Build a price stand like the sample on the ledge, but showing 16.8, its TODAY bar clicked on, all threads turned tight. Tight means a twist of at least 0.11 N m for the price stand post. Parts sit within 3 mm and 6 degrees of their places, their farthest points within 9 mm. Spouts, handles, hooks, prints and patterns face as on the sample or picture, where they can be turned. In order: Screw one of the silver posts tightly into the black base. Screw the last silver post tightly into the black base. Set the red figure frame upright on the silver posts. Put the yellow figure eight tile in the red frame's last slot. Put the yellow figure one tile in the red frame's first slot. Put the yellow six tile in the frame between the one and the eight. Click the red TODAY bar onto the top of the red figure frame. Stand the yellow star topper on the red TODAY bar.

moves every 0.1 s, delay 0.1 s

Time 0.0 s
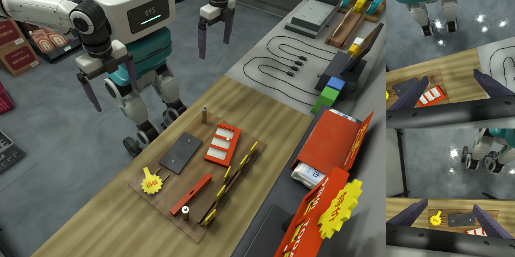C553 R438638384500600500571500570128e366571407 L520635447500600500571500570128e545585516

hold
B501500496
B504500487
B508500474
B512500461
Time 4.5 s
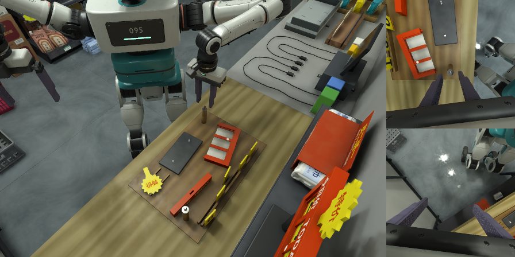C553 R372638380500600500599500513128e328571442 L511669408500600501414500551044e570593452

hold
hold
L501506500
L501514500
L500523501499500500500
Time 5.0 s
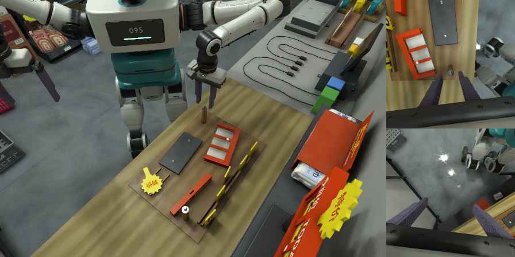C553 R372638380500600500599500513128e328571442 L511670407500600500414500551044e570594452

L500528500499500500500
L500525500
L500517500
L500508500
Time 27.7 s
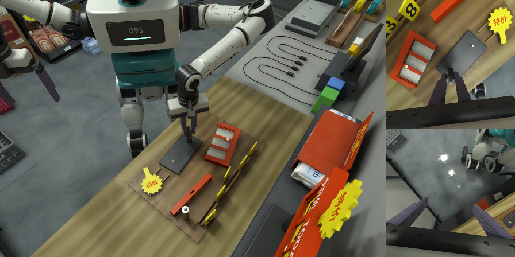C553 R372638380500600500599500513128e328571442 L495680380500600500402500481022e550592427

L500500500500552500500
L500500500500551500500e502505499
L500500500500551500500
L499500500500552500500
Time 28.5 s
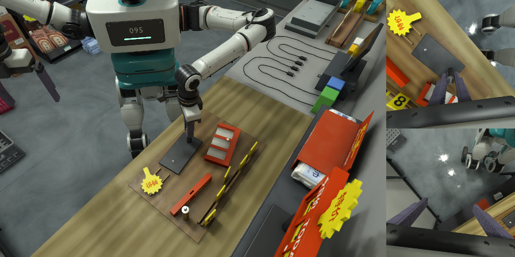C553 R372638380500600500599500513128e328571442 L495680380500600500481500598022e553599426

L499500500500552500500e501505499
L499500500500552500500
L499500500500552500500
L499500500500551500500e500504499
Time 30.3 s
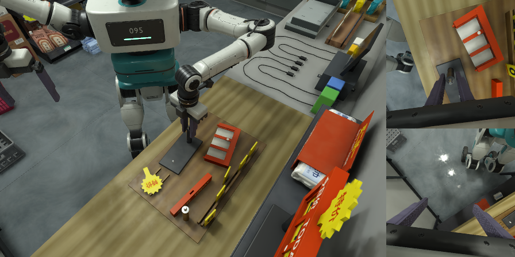C553 R372638380500600500599500513128e328571442 L495681380500600500573500431030e555606425

hold
L500500500500477500500
L500500500500454500500e498493500
L500500501500446500500
L500500500500446500500
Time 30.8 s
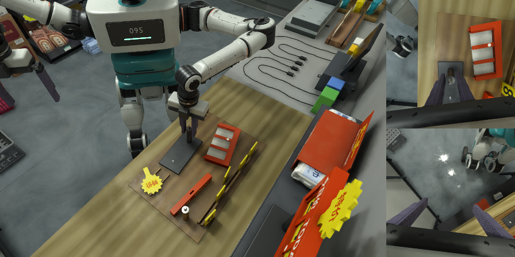C553 R372638380500600500599500513128e328571442 L495681380500600500595500469030e555605425

L500501500500446500500
L500500500500445500500e498494500
L500500500500445500500
L499499500500446500500
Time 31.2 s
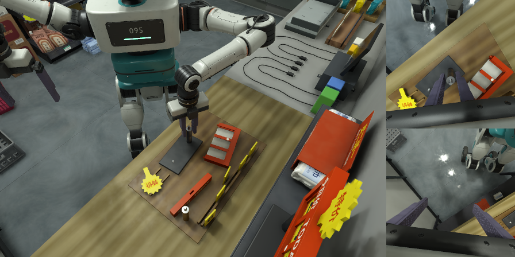C553 R372638380500600500599500513128e328571442 L495681380500600500587500549030e554603425

L500500500500446500500e499494501
L500500500500446500500
L500500500500446501500
L500500500500445501500e499494501
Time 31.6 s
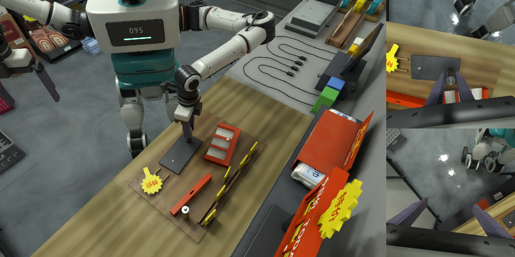C553 R372638380500600500599500513128e328571442 L495681380500600500524500597030e553601426

L500500500500445500500
L500500500500446500500
L500500500500446500500e497492501
L500500500500446500500
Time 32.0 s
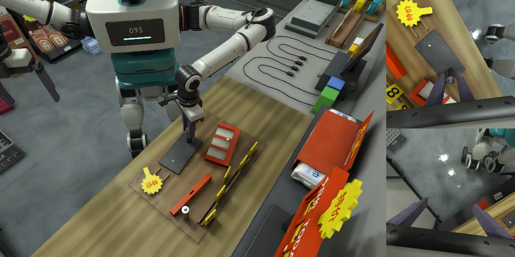C553 R372638380500600500599500513128e328571442 L495681380500600500444500583030e553598426

L500500500500446500500
L500500501500445500500
L500499500500445500500e496491501
L500500500500450500500
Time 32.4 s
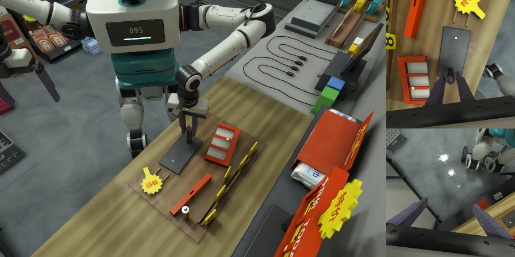C553 R372638380500600500599500513128e328571442 L495681380500600500401500515030e552595426

L500500500500469500500
L500500500500489500500
hold
L500500500500500500497
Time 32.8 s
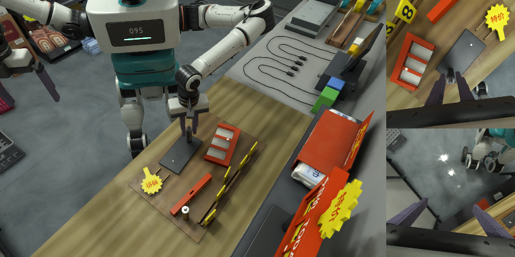C553 R372638380500600500599500513128e328572442 L495681380500600500403500477030e551593427

L500500500500500500496
hold
hold
L500500500500500500497
hold
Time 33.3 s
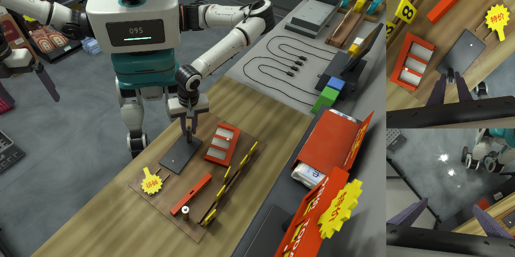C553 R372638380500600500599500513128e328572442 L495681380500600500403500477023e551593427

L500500500500500500497
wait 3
L500500500500523500500
L500500500500545500496
L500500500500552500509e502505499
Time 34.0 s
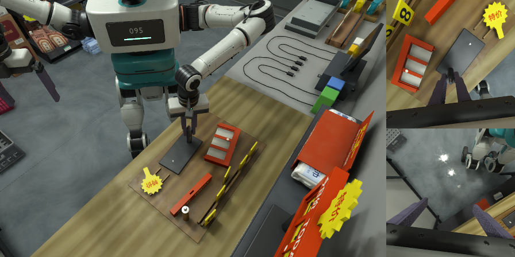C553 R372638380500600500599500513128e328572442 L495681380500600500402500481022e551594427

L500500500500553500500
L499500500500553500500
L499500500500553500500
L499500500500553500500
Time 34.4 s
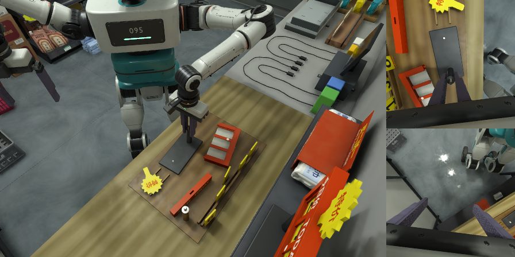C553 R372638380500600500599500513128e328571442 L495681380500600500424500565021e552597426

L499500500500553500500e501505499
L499500500500553500500
L499500500500554500500
L499500500500554500500e502504500
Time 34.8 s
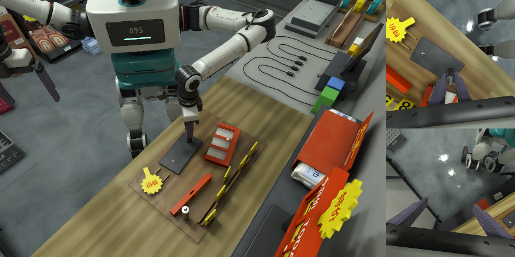C553 R372638380500600500599500513128e328571442 L495681380500600500493500600022e553600426

L499500500500553500500
L499500500500553500500
L500500500500553500500
L500500500500554501500e501504500
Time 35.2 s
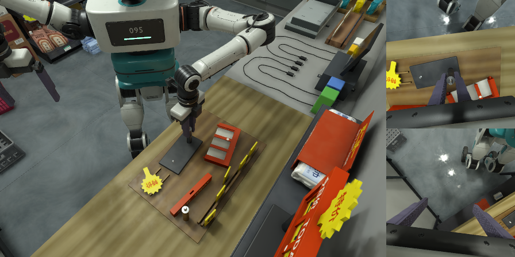C553 R372638380500600500599500513128e328571442 L495681380500600500560500580022e554602425

L500500499500554500509
L500500499500554500500
L500500500499554500500
L500501499500554500500e501503500
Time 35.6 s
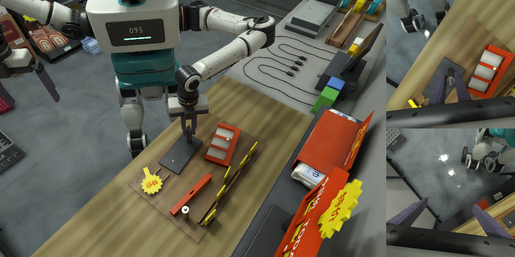C553 R372638380500600500599500513128e328571442 L495681380500600500599500513022e555604425

L499501500500550500500
L499500500500531500500
hold
L499500500500502500500
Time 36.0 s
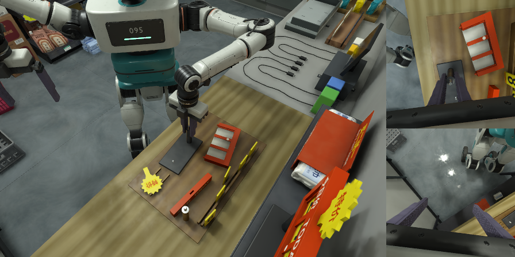C553 R372638380500600500599500513128e328571442 L495681380500600500581500441022e555606425

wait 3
L499500500500500501505
hold
L499501500500501500500
L499501500500503500500
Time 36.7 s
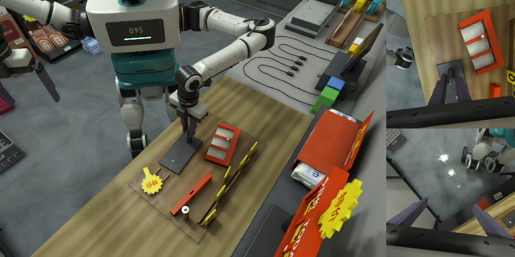C553 R372638380500600500599500513128e328571442 L495681380500600500579500439022e555606425

L499501500500504500500
L499501500500505501500
L499501500500504501500
hold
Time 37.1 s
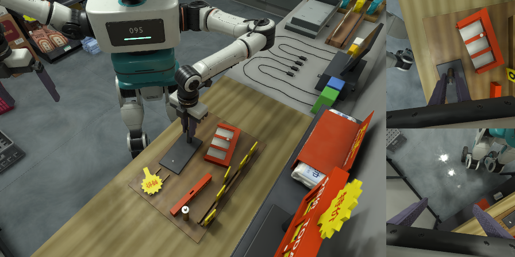C553 R372638380500600500599500513128e328571442 L495681380500600500577500436022e555606425

hold
hold
hold
L499501500500502500512
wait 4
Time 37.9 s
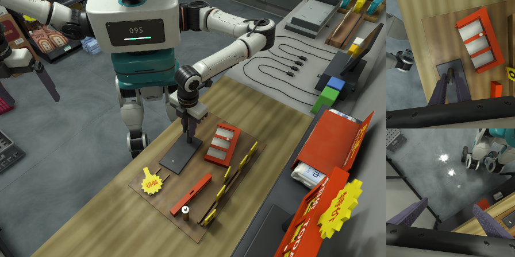C553 R372638380500600500599500513128e328571442 L495681380500600500576500435021e555606425

hold
hold
hold
hold
L501491500
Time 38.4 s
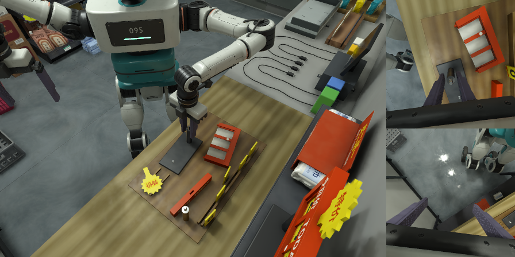C553 R372638380500600500599500513128e328571442 L495681380500600500575500434033e555606425

L501480500
L500464500
L500455500e498479505
L500461500e497481504
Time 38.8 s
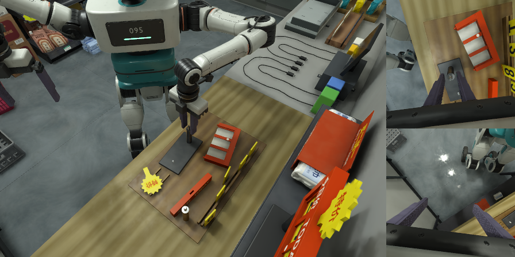C553 R372638380500600500599500513128e328571442 L495672380500600500575500434033e555603426

L500474500e497488502
L500488500
L500497500
hold
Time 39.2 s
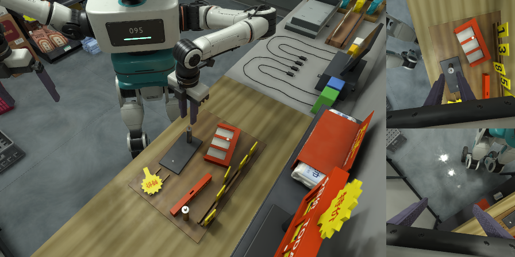C553 R372638380500600500599500513128e328571442 L495660380500600500575500434033e554597427

hold
L500500500 B501500499
B510500490
B525499475
L499501497 B538499461
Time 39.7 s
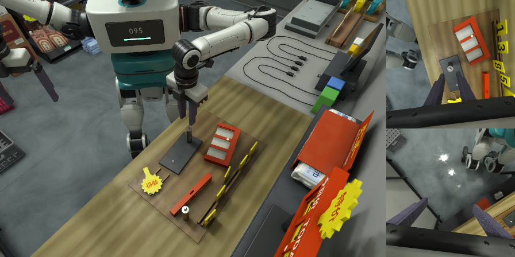C553 R371637380500600500599500512128e328571441 L494660379500600500574500433033e553597424

R499502498 B542499457
B536499463
B522499478
R500499501
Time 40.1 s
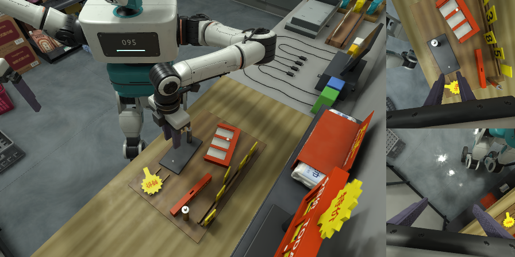C553 R359638371500600500600500500128e325572439 L481660354500600501565500424033e546597395

L501499502
hold
hold
hold
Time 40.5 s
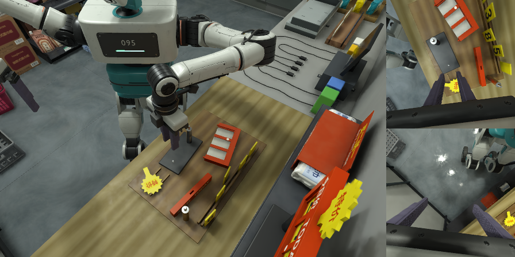C553 R359637372500600500600500500128e324572438 L481660354500600500565500424033e545597392

hold
hold
L502501493500496500510
L504502485500490500500
L506503478500479500500
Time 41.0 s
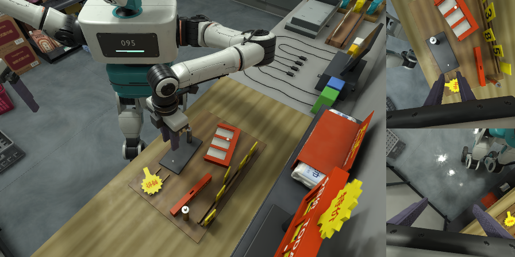C553 R359638372500600500600500500128e325572438 L481660353500600500567500426033e545597392

L507502474500469500500
L507501472500463500500
L507500472500462500500
L507499473499462499500e488495495
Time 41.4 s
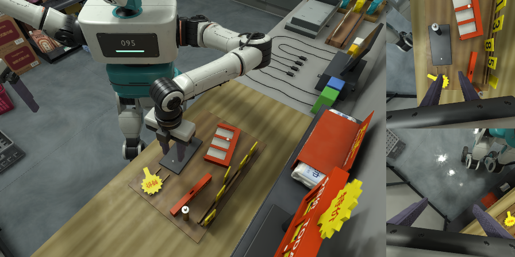C553 R359638371500600500600500499128e325571438 L484661344500600501588501453043e542598390

L506497473499462499500e486494495
L507496473499461500500e486497494
L507497474499461500500e485498493
L507496473499462500500
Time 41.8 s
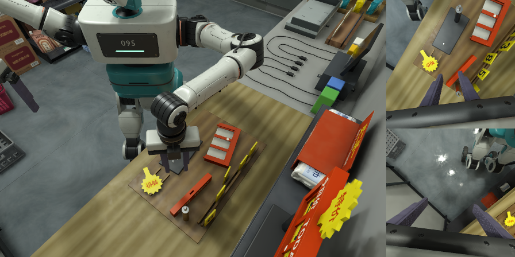C553 R359638372500600500600500499128e325572438 L487660330500600501598500518043e535596387

L507496473499462500500
L507497473500462500500
L507498473500462500500
L506501474499462499500
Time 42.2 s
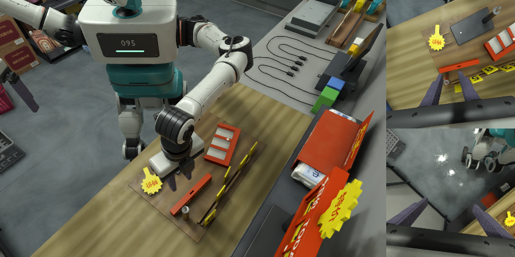C553 R359638371500600500600500499128e325572438 L490658318500600501572500569043e527597383

L506506475499462499500
L505516480499463500500
L504523486499466500500
L503524493499478499500
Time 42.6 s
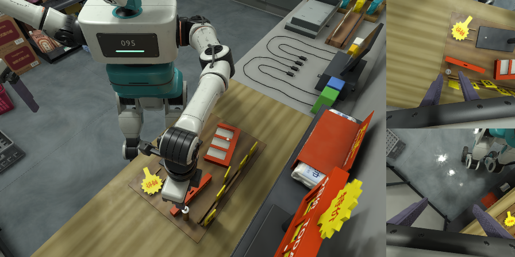C553 R359638371500600500600500499128e325572438 L492661308500600501522499597043e515601379

L501520497499490499500
L500511499
hold
hold
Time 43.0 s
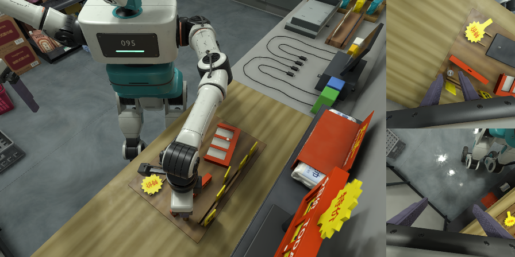C553 R359638371500600500600500500128e325572438 L493670306500600500501500600043e514606378

hold
L500506499500501501500
L500514499
L501523500
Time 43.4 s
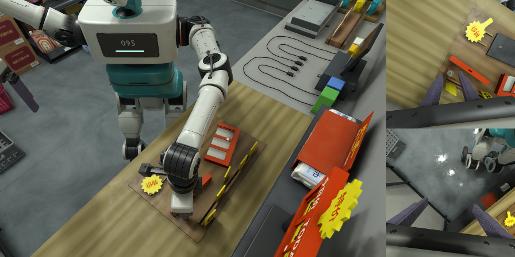C553 R359638372500600500600500499128e325572438 L493671306500600500502500600043e515606378

L500528500
L500525500
L500517500
L500508500
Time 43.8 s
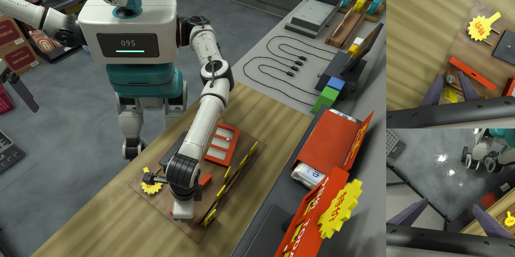C553 R359638371500600500600500499128e324572438 L493682306500600500502500600043e516611378

hold
hold
L500500500500500500473
hold
hold
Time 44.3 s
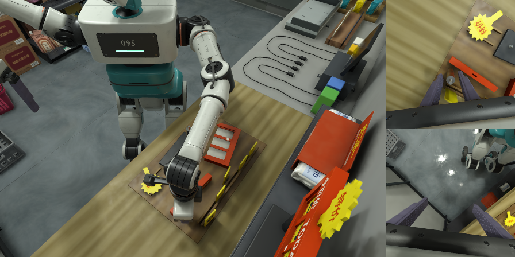C553 R359638371500600500600500499128e324572438 L493683306500600500502500600043e516612378

hold
hold
hold
L500500500500500500493
L500500500500500500504
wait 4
L500491500
L499482500500498500500
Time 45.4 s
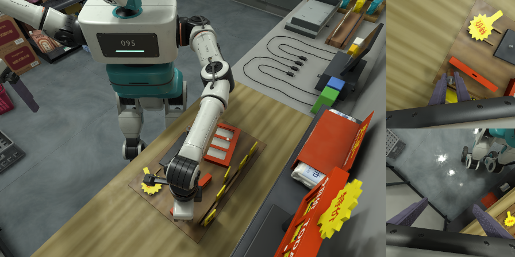C553 R359638371500600500600500499128e325572438 L493683306500600500502500600021e516612378

L499472503500488500500
L498468506500477500500
L498473511500469500500e510479505
L497481515501465500500e513480508
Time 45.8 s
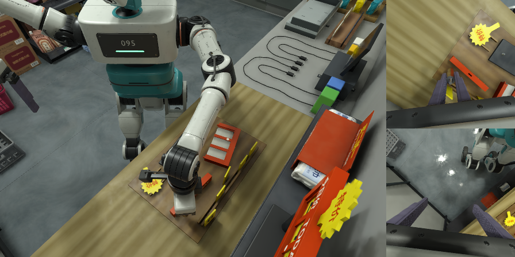C553 R359638371500600500600500499128e325572438 L493674307500600500489500599021e517606379

L495487518501462501500
L494491520500461501500
L494495522500462500500
L494497522501462500500
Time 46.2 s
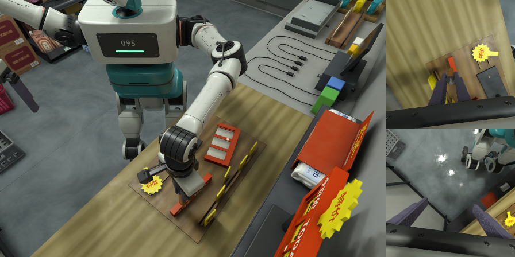C553 R359638371500600500600500499128e324572438 L490666315499600500434500575021e525598382

L494498522501462500500
L495498522501461500500
L495498522500461500500
L494498522500462500500e509486510
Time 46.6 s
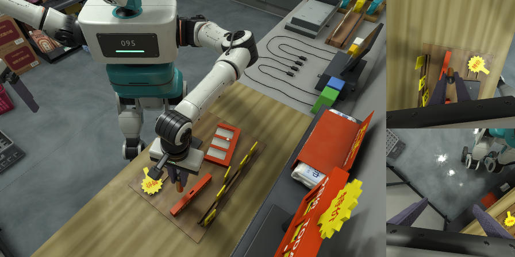C553 R359638371500600500600500499128e324572438 L488665325500600500404500527021e531593386

L494498522501462500500e506485510
L494498522501461500500e506486510
L494499522501461500500e506487510
L494498522501462500500e505487510
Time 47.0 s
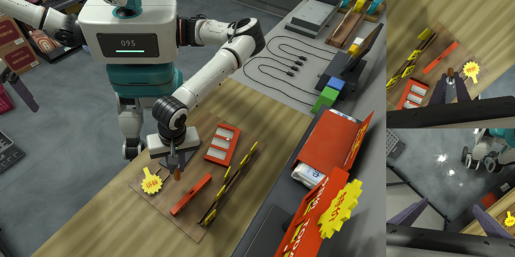C553 R359638371500600500600500499128e324571438 L486665334500600500405500469021e535587391

L494498522501462500500e504487510
L494498522500462500500e503486511
L495500522500462500500e501485511
L495502522501461500500e503492508
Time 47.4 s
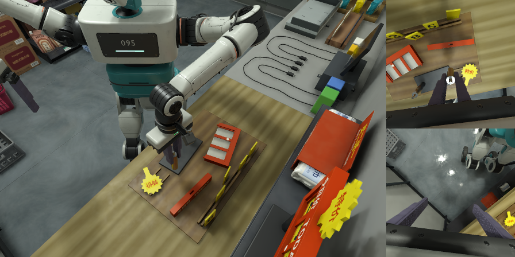C553 R359638371500600500600500499128e324572438 L483664343500600500432500427021e536581395

L494505521501461500500e505498504
L495509519501462500500
L495516515500463500500
L497522512500467500500
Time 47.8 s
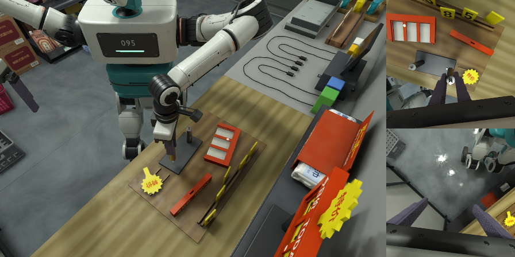C553 R359637371500600500600500500128e324571438 L481667353500600500490500400021e538578398

L498522507501479500500
L499519502501490500500
L500511500
hold
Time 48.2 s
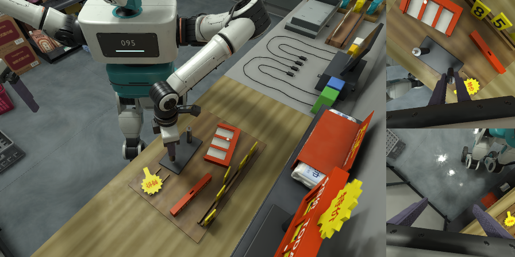C553 R359638371500600500600500499128e324571438 L480676357500600501524501403021e536578397

hold
hold
hold
L500501500499500500500
L501503501
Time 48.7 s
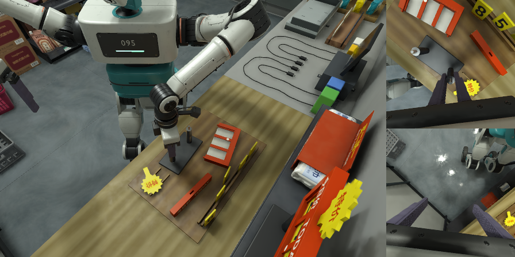C553 R359638371500600500600500499128e324571438 L480677357500600501524501403021e536579396

L501505501
L500506500
L500506499
L500504500
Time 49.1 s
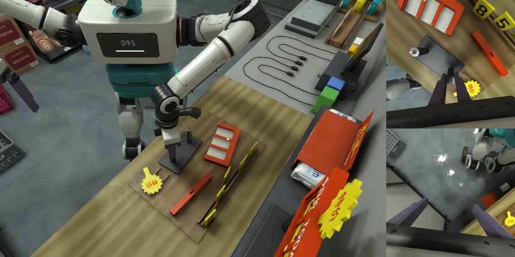C553 R359638371500600500600500499128e324571438 L480679357500600500524500403021e536579396

hold
hold
L500501501499522500490
L500501501499543500500
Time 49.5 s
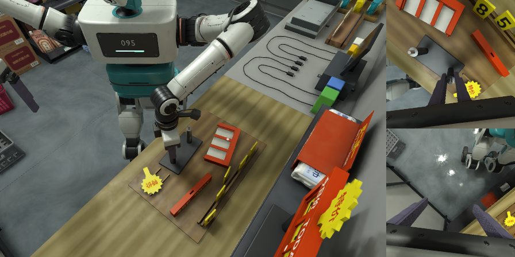C553 R359638371500600500600500499128e324571438 L480680357500600500524500403021e536580396

L500501501499551500500
L500501501500552500500
L500501501500552500500e507509499
L500501501500552500500
